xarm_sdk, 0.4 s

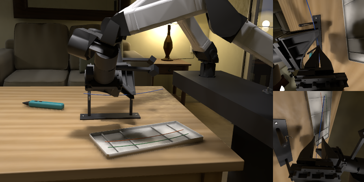R 447 -24 103, -2 68 -73, 1 73 68, 23. L 497 -17 105, -2 -66 -75, 3 75 -66, 1. Camera 645 825 329, -23 -94 -24, -97 23 4
right.set_servo_cartesian([446.6, -23.7, 103.2, 137.3, -1.2, -179.6])
right.set_gripper_position(256)
left.set_servo_cartesian([497.4, -17.1, 104.9, -138.5, 0.5, 177.9])
left.set_gripper_position(7)

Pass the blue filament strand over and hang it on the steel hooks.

right.set_servo_cartesian([446.2, -22.7, 102.6, 137.2, -1.3, -179.5])
right.set_gripper_position(0)
left.set_gripper_position(0)
